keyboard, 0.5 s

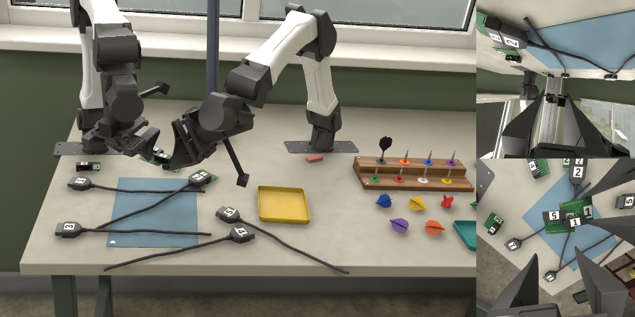R -168 570 1025, 4 100 7, 91 0 -40, 66. L -78 604 1050, -79 54 28, -36 -5 -93, 39. Camera 1500, 4 49 87, 100 -8 0

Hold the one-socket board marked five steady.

R> d10 f3 i2 e4 l1 L> x10
